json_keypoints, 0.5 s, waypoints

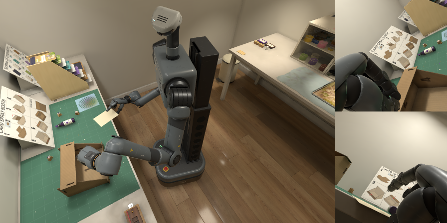R 468 -162 807, 73 48 -48, 48 14 87, 48, tips 23 4 125, 28 95 126, 6 42 68, -13 38 61. L 503 346 1063, 26 -22 -94, -70 62 -34, 0, tips 16 -41 123, 24 -52 124, 6 -51 124, -13 -51 121. Base. Camera 243 776 1786, -13 -65 -75, -97 22 -2
{"right": {"points": [379.8, -218.5, 865.3, 451.6, -166.2, 777.7, 484.4, -156.8, 836.8], "thumb": [23.4, 4.1, 125.4], "index": [28.0, 95.5, 125.8], "middle": [5.6, 42.2, 67.5], "ring": [-13.0, 38.2, 60.7]}, "left": {"points": [471.3, 373.2, 1175.9, 495.6, 352.6, 1059.8, 509.7, 340.1, 1066.7], "thumb": [16.4, -40.7, 122.9], "index": [23.9, -51.8, 124.4], "middle": [5.6, -50.5, 124.4], "ring": [-13.0, -51.4, 121.2]}, "base": [0.0, 0.0, 0.000]}

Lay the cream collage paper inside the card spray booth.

{"right": {"points": [379.6, -218.7, 865.6, 463.0, -163.0, 798.9, 472.6, -160.2, 816.2], "thumb": [24.9, 39.0, 123.8], "index": [25.7, 68.1, 125.7], "middle": [5.6, 40.0, 64.5], "ring": [-13.1, 37.3, 59.8]}, "left": {"points": [471.3, 373.1, 1175.9, 495.6, 352.5, 1059.8, 509.6, 340.0, 1066.6], "thumb": [16.5, -43.5, 122.2], "index": [23.9, -49.0, 123.8], "middle": [5.6, -49.9, 124.1], "ring": [-13.6, -52.0, 121.2]}}
